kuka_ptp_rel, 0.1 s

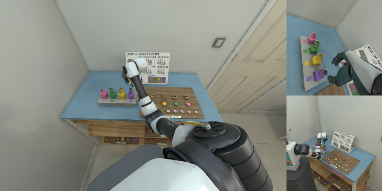R joints 34 6 97 13 -94 -8, 574 -241 191, 0 0 -100, 98 20 0, 40, tips 15 19 124, 24 74 125, 6 75 125, -10 40 66, -21 39 59. Torso joints 440. Base. Head -32 49. Camera 60 -43 680, 56 -34 -76, -52 -85 0

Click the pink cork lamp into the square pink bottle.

PTP_REL {A1 -2.54, A2 4.27, A3 1.69, A4 4.11, A5 1.23, A6 1.06}
GRIP(39.8)
